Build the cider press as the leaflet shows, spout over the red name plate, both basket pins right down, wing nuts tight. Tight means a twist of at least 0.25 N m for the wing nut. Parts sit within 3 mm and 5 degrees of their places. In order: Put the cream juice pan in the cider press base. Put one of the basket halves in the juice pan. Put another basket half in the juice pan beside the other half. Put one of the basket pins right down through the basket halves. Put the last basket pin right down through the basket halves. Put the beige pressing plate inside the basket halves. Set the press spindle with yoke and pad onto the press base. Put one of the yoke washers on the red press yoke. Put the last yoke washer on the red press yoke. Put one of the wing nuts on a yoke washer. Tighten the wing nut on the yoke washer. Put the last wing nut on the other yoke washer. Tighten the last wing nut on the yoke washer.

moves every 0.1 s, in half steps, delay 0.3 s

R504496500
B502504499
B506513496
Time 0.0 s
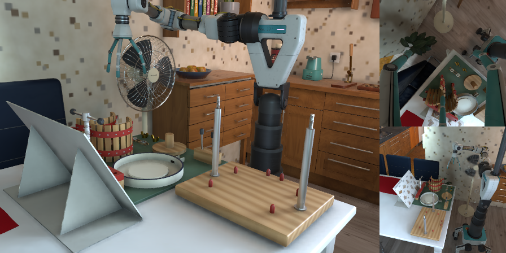C515 R428544624500600500584500446175t500404700i583548700m417548700e476485701

B513525493
R508494493 B519537490
B524547487
B527554485
B529556484
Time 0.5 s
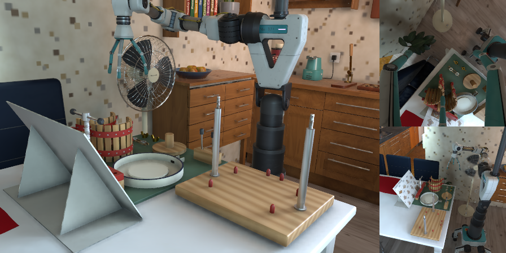C515 R431545620501600500583499445175t500404700i583548700m417548700e480485697

B529555484
B527550486
B524543488
B518534490
B512523493
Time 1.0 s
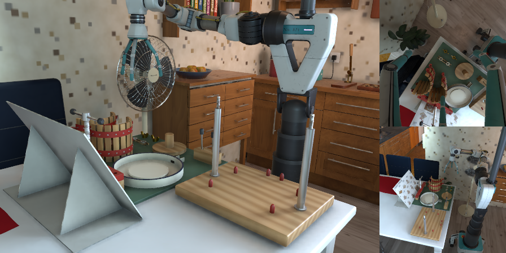C515 R449543599500600500580501440175t500404700i583548700m417548700e499485676

B505510497
hold
hold
R500484504 B500501500
R506462497
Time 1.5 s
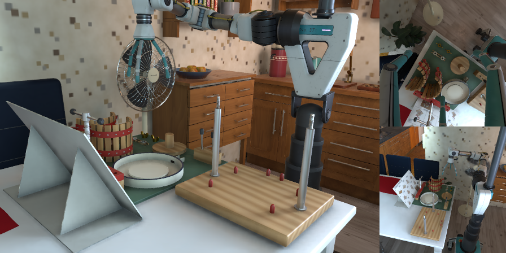C515 R456544590500600501579500438175t500404700i583548700m417548700e510485664

R511436493
R511426493
R506434497
R504448498
R502468501
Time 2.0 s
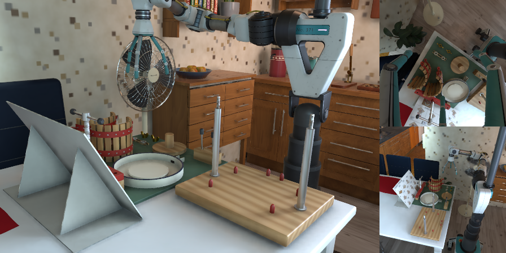C515 R455538591500600500579500438175t500404700i583548700m417548700e510485663

hold
hold
hold
hold
hold
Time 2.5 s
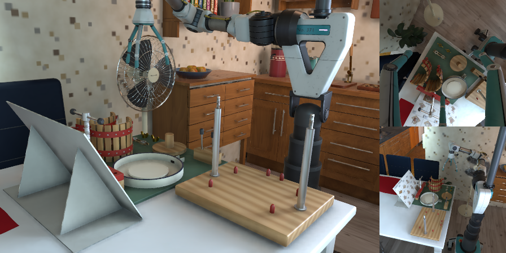C515 R455530591500600500579500438175t500404700i583548700m417548700e508485661

hold
R505496498
hold
hold
R504496500
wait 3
R502498497
R500500488496502502500
R495504476494504503500
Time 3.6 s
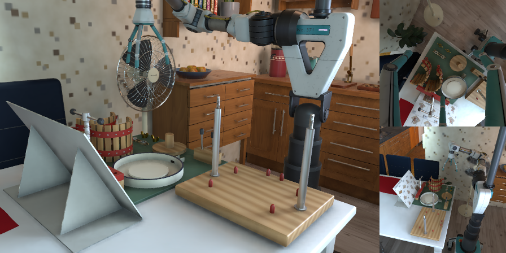C515 R455530591500600500579500438175t500404700i583548700m417548700e507485661

R492508466491504504500
R489512455487506507500e491512492
R486514444483508506500e491514492
R484516431479510509500e491514492
R483516419476510510500e486514488
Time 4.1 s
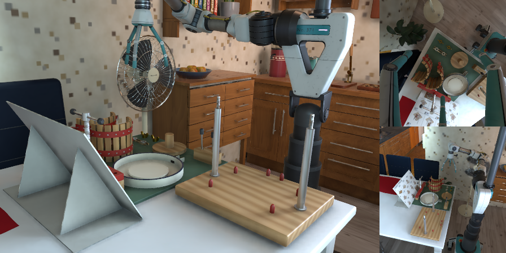C515 R454531586498600497578499437175t500404700i583548700m417548700e507485660

R481516407474510510500
R480514397469510510500
R481512388466512508500
R484506378461512508500e485514487
R489500370457512508500e481516480
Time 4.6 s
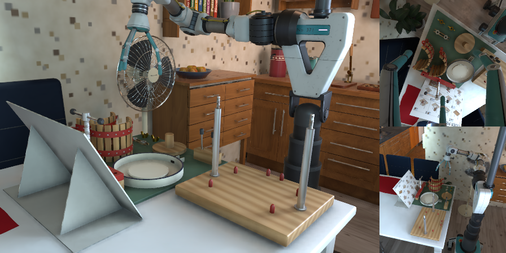C515 R449535569491598481573493432175t500404700i583548700m417548700e503489657

R495494359455510507500e480516479
R500486353451510505500e478510474
R509478346448508503500e477508476
R520468343445506499500e479508472
R531458343442502497500e477508471
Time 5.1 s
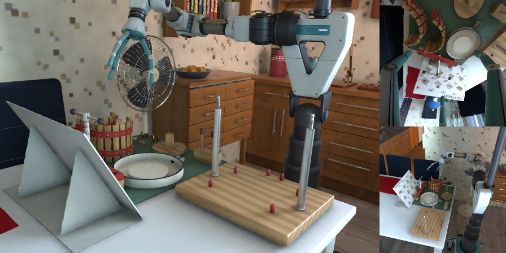C515 R444536539484588455568476430175t500404700i583548700m417548700e499491652

R542450345441498494500
R551440352439496493500
R560430362438490495500
R564422375439486498500e480504470
R560414394439480507500
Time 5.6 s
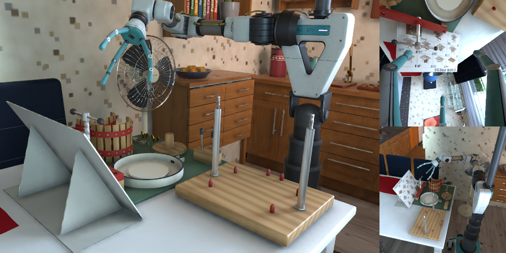C515 R449527504484563424565449444175t500404700i583548700m417548700e493493645

R555410414440476521500
R548414440443472539500
R543426465451470558500e493504492
R543442485459468569500e497494498
R550462501467468575500e499492502
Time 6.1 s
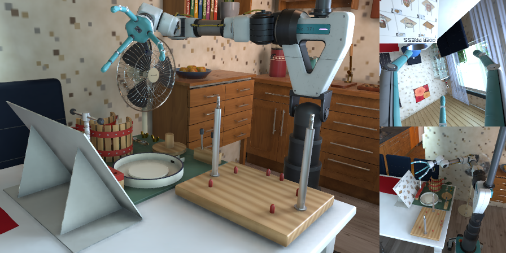C515 R461507478493525403573435479175t500404700i583548700m417548700e488495637

R570492510474462582500e499496502
R589520518482456584500
R591542526488454578500
R598558530495450570500
R604572536501446563500
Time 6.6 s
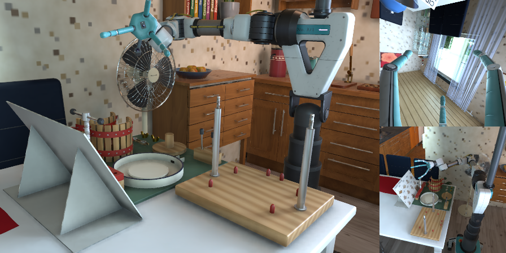C515 R471496475512500401597480512175t500404700i583548700m417548700e487494635

R606580539509442553500
R602584544518440545500
R592584545532442537500
R576578545545448530500e482488455
R555572545557458525500e478488446
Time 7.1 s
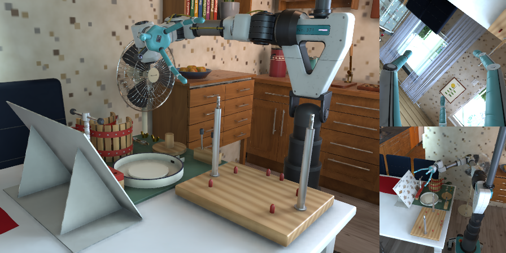C515 R495510483546512412584526547175t500404700i583548700m417548700e486495634

R529566542567470524500e478484442
R504556537571484524500e478478437
R482544531571498524500e480474438
R466532527568508527500e482472442
R454522525564518529500e486474444
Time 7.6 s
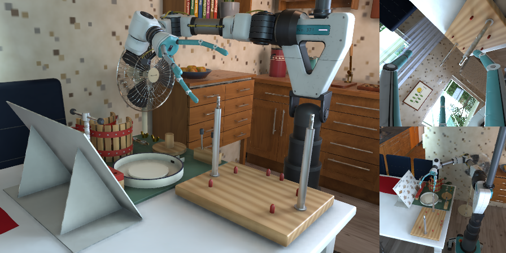C515 R509530495564551443558516580175t500404700i583548700m417548700e482492625

R444514521558524531500e489474446
R438504520554530531500e491476451
R435498518549534532500e493474455
R436490516544538532500e495474460
R437484515537538532500e497476461
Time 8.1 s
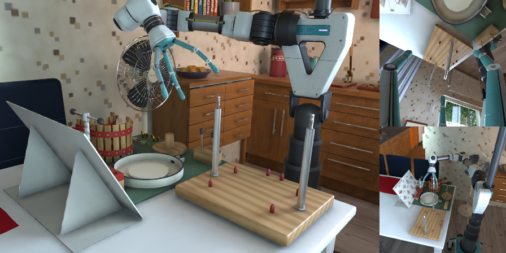C515 R499539503547583470566489575175t500404700i583548700m417548700e479487613

R440480512533538530500e497478464
R443478511527536529500e499480469
R448476510524534527500e500480472
R456474509518532524500e500480475
R463476509516528521500e500486479
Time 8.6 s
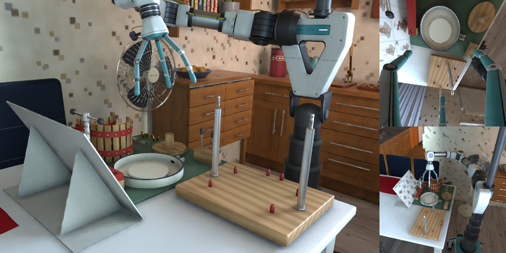C515 R482538507522597488586487549175t500404700i583548700m417548700e478481604

R468478507512524519500e500492484
R476480505510520515500
R484484505506516510500
R491488504503510506500
hold
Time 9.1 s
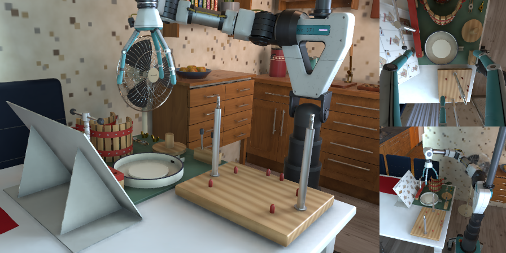C515 R472534510504600498596497528175t500404700i583548700m417548700e477477599

hold
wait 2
Rt500497499i502501499m498501499
Rt500489494i509506494m490506494
Rt500480489i518510488m482510488
Rt500477486i521512485m479512485
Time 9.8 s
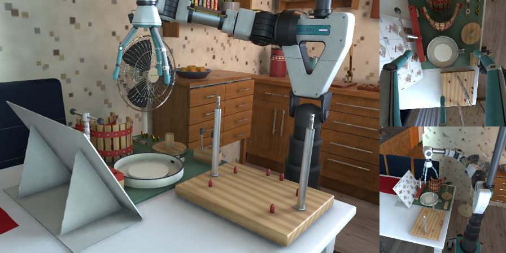C515 R469532510500600500598500522175t500404700i583548700m417548700e478476597

Rt500483489i516509488m484509488
Rt500491494
Rm497502497
hold
Rt500501500i499500500m501499500
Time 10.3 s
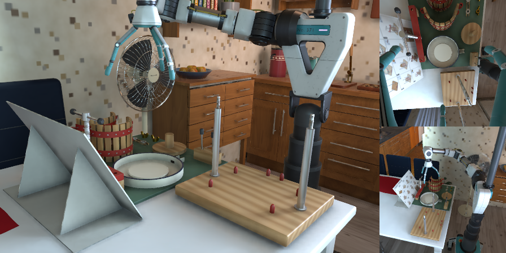C515 R469532510500600500598500522175t500378685i605560685m395560685e478476597

R503514499t500504502i495497503m505497503
R503540499t500501500i500500499m501500500
R502582501t500506502i496497502m505497502
R503618502t500506503i496497503m505497503
R503646502t500511507i490494508m510494508
R503660502t500506503i492496504m508496504
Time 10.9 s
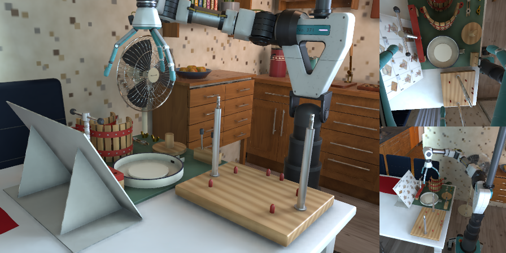C515 R469535510500600500598500522175t500378684i604560684m395560684e477477597

R503666502t500503501i498499501m501500500e496552500
R503668502t500505503i497499503m502499502
R503660502499500502500t500510508i493496507m505497507
R503648502t500510508i491495508m508495508
R504622500t500503501i494496503m505497502
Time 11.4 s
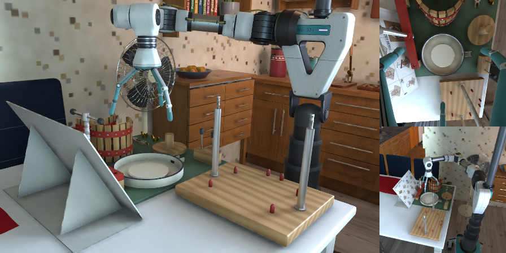C515 R469565510501600500598499522175t500388689i596555689m405555689e476488599

R503592502t500518505i477486508m523487508
R504556500t500502501i498499501m503498502
hold
hold
hold
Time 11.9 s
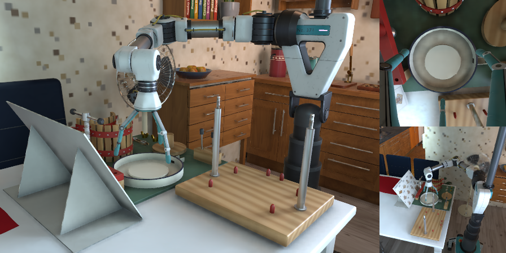C515 R469596511500600500598499522175t500400696i585549697m414550696e476498596

hold
R502512501
R500526500
R502538501
R502540501
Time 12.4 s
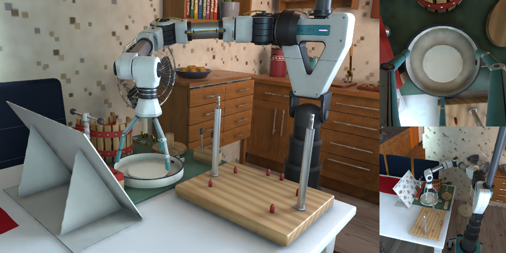C515 R469599511500600500598500522175t500400697i587550697m414550697e476499595

R502538501e500510491
R503532499t500496498i503502498m497502498
R503520499t500491494i508505494m492505494
Rt500486490i512507490m488507490
Rt500488491i511506491m489507490
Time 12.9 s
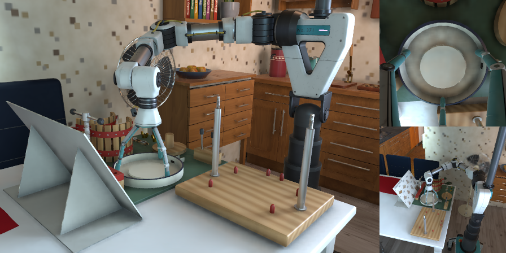C515 R469608511500600500598500522175t500400697i587550697m413550697e476502594

Rt500488492i509505493m488507491
Rt500487493i511506493m486509491
R503492499t500485492i513508492m484510490
R503478499t500484492i515509491m482512489
R503462499t500482491i517510490m480513488
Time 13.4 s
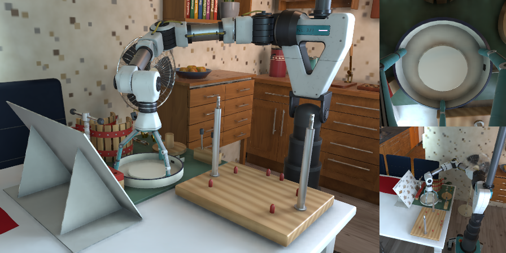C515 R469610511500600500598500522175t500393690i591553691m410551691e476503592

R503452499t500481490i520512488m478514486
R503452502t500480489i522513487m476516485
R503466502t500479489i524515486m474517484
Rt500477488i526516484m472519482
Rt500476487i527517483m470520480
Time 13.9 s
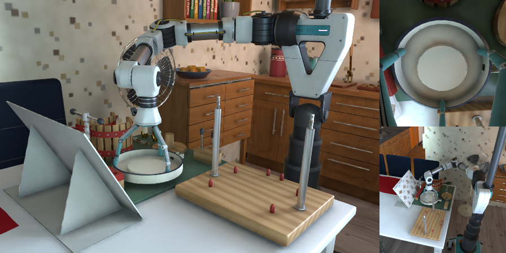C515 R469605510500600500598500522175t500391690i591552691m410551691e476501594

Rt500474486i529518481m469521479
Rt500473485i531519479m467522477
Ri533521478m465523475
Ri535522476m463525473
Ri536523474m462525472
Ri538523472m461526471
Ri539523471m460526470
R503490499i540524470m459526469
R504468498i541524468m459526468
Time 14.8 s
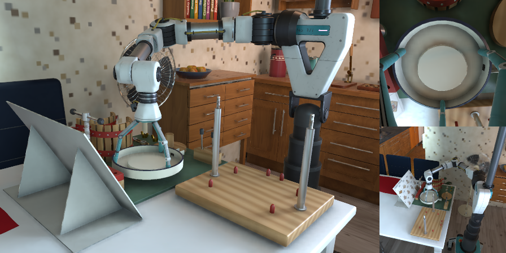C515 R469603511500600500598500522175t500393690i591553691m409552691e476500595

R506440497
R507400495i542523468
R510368494
R513342493
R513332493e502444505
R517328491m458524469e502438504
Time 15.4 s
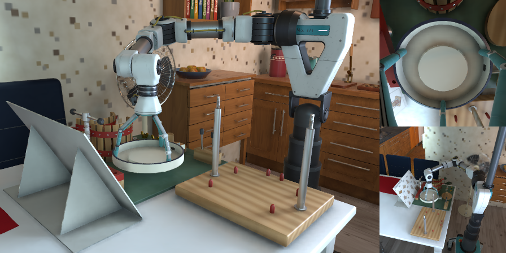C515 R469595510500600500598500522175t500394691i591554691m410554691e476497596

R523328488
R541332480i542522469
R560342472501500498500
R587360460
R611384450
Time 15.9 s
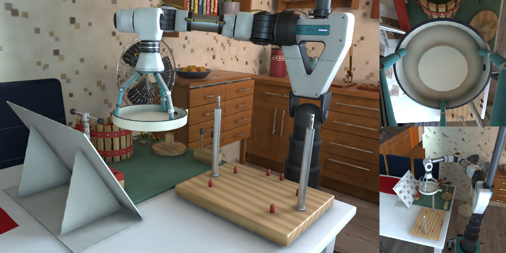C515 R472561508500600499598500522175t500394691i591554691m410553691e476485597

R634416442m458523469e512452422
R646442438
R654468435
R657482433
R659492434
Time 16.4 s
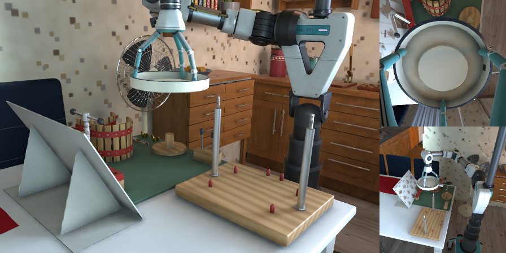C515 R490533499500600500598500522175t500393691i591553691m410553691e478474586

R659494434e537478390
R656498435501498498500m457523469e544478389
R651504436i542522469e550482391
R629532447m457522468e544500406
R604562458499500497500
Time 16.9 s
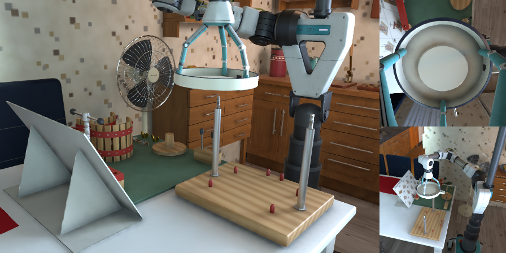C515 R523530485500600500598500522175t500393691i591553691m410553691e483468563

R564592476i543521468
R534606489
R513616498
R504618500m457522468
R502618501
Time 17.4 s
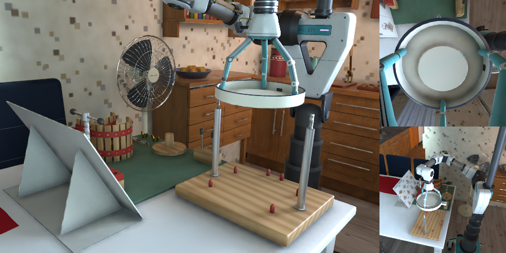C515 R549539473501600501597499522175t500393691i591553691m410553691e493468542

R503618502
R503618502
R504618500e502556488
R502618501e504558489
R503612502
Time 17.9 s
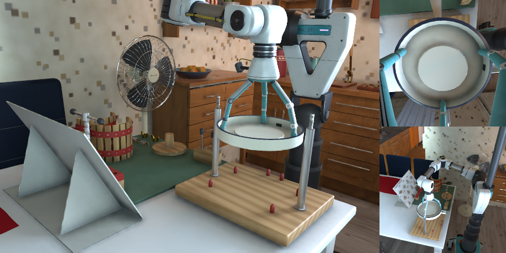C515 R550566473502600501597498522175t500393690i591553691m410553691e491482539

R503594502
R503572502
R503540499
Rm456522468
hold
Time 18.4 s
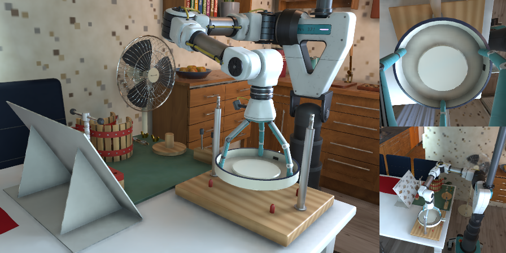C515 R550592473502600501597498522175t500393690i591553691m410553691e492495536

Rm456521468
hold
hold
R502510501499500502500
R499524502
R499534502m457522468
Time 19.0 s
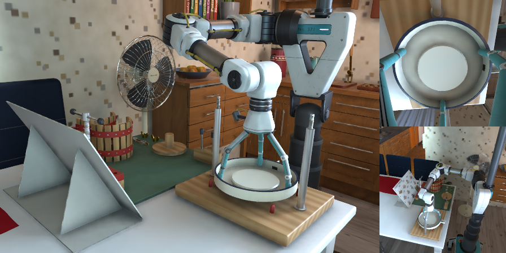C515 R550598473502600500597498522175t500392690i591553691m409552691e493498535

R502528501
R503516502
hold
R502498501
hold
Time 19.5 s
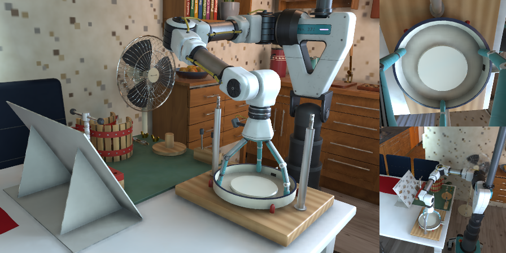C515 R550604473501600500597499522175t500392690i591553691m409552691e493501535

Rt500485494i526513485m474513485
Rt500495500i511505497m490506497
Rt500497501i507504499m493504499
Rt500498500i505502500m496503500
Rt500506502i496497502m504497502
Rt500520507i477486508m524486508
Rt500524507i472484508m528483508
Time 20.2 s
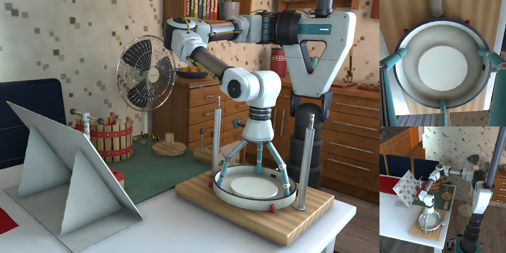C515 R550604473501600500597499522175t500393692i591553693m409552693e493501535

Rt500491496i509505496m490506496
Rt500479492i521512492m477513491
Rt500476491i528516489m472516489
Rt500494498i508505496m492505496
Rt500497499i504503498m497502499
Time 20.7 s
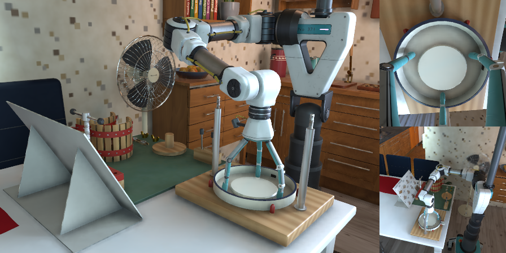C515 R550603473501600500597499522159t500410698i573542699m428541700e493501535

R503490502t500502502i500500501m501500502
R503478502t500504503i499500502m502499502
R503468499t500510506i494497505m507496505
R503462499t500512506i491495505m511494505
R500460500t500511504i490494504m510494504
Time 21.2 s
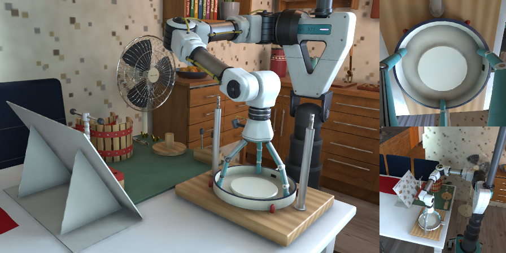C515 R550604473501600500597499522175t500393693i590552694m409553694e493501535

R497460501500502500500t500510502i491495502m508495502
R490460501500504500500t500511500i491495500m509495500
R482458499502506501500t500511500i490494500m510494500
R466456499502508501500t500510500i490494500m510494500
R450452499502512501500t500511500i490494500m510494500
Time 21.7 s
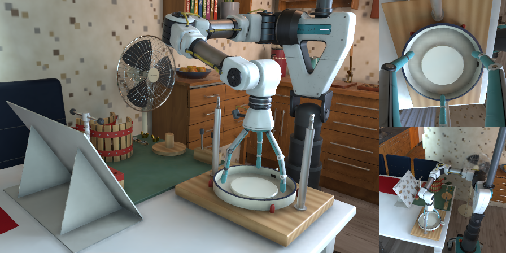C515 R549596473501600500598499522167t500410700i578545700m422545700e492498536

R434448499502514501500t500511500i490494500m510494500
R427446500501518503500t500511500i490494500m510494500
R425446499501518503500t500511500i490494500m510494500
R425446499501518503500t500511500i489494500m510494500
R424446501502518501500t500511500i490494500m510494500
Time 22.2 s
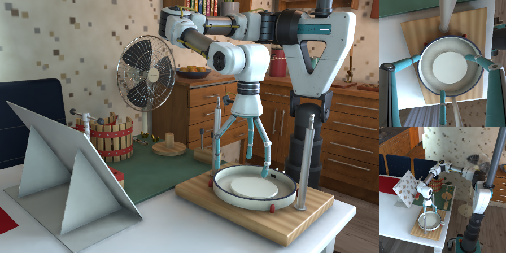C515 R539586473501600501599499514130t500429700i562536699m438535700e489493541

R420446503502518501500t500511500i489494500m511494500
R417446508502520504500t500511500i490494500m511494500
R412448513502522504500t500511500i490494500m511494500e483470546
R406448525502524504500t500512500i490494500m510494500
R394450537502526504500t500512500i490494500m510494500
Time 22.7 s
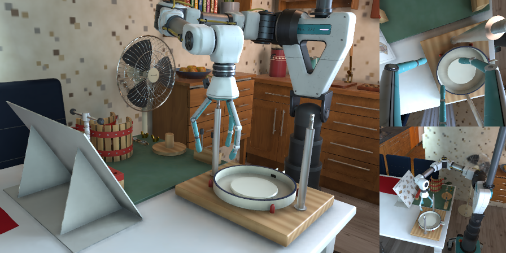C515 R522575473500600501600500500093t500446700i546526699m454526699e485487550

R382454558502530505500t500512500i490494500m510494500
R374460576502532505500t500513500i490494500m510494500
R375470595502534505500t500507500i494497500m505497500
R379482608502534505500t500514497i483491496m517491496
R385492619502534505500t500503500i498499500m502499500e485506625
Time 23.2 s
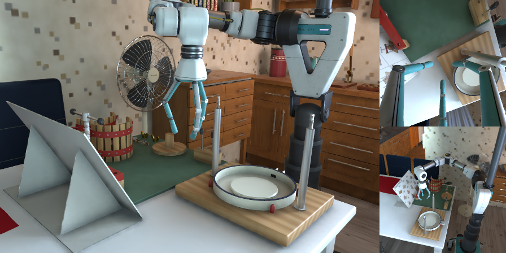C515 R499565481498600503598503481057t500465700i530517700m470517700e480482563

R387496622502532505500t500506499i494497499m506497499e492504620
R391498624502532505500t500498501i504502502m496502502
R391500624502532505500i501500501
R391500624502532505500
R392502625502532505500i500500501m500500501
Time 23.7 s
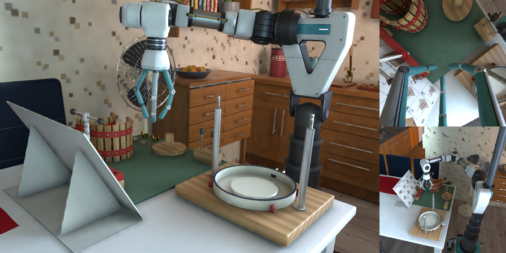C515 R472562505495600504590506457034t500477699i520512698m480512699e476482588

R403514615502530505500i499500500
R417530598502526505500m501500500
R443546569501518503500
R468552537e504514518
R487542515e499506506
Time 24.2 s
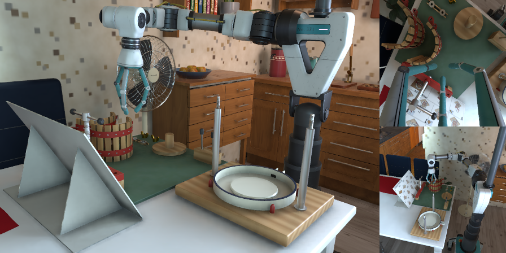C515 R449564532493600506577509437036t500476699i521512700m479512700e478485611

hold
hold
R504498500
hold
hold
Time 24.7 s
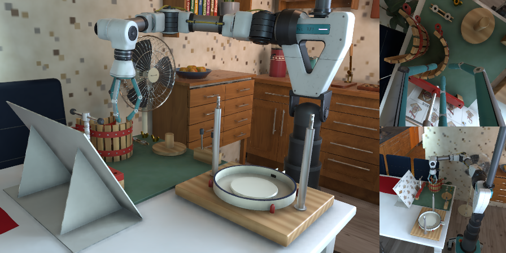C515 R442573539493600506573509433035t500476699i520512700m480512700e480488616

hold
R503516499502500501500
R504532498
R504544498
R503542499
R503528502
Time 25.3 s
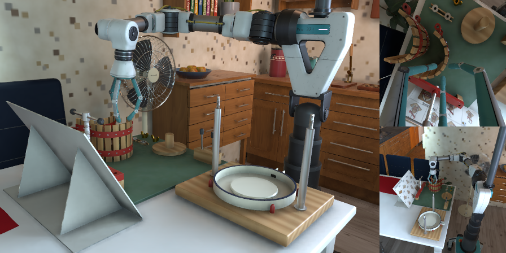C515 R442573539493600506573510433035t500476699i520512700m480512700e479488616

hold
hold
Rt500502500i498498500m502498500
Rt500504500i496497500m504497500
Rt500504500i496497500m504497500
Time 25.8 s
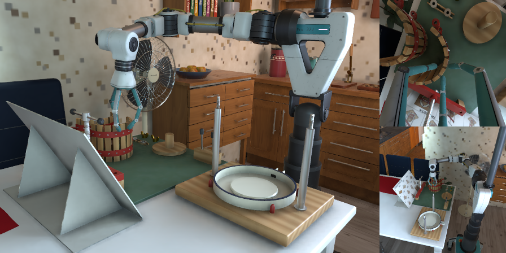C515 R442581538493599507573510433035t500476699i520512700m480512700e479490615

Rt500504500i496498500m505497500
Rt500504500i495497500m505497500
Rt500504501i499500500m501500500
Rt500504501i501500500
Rt500505500
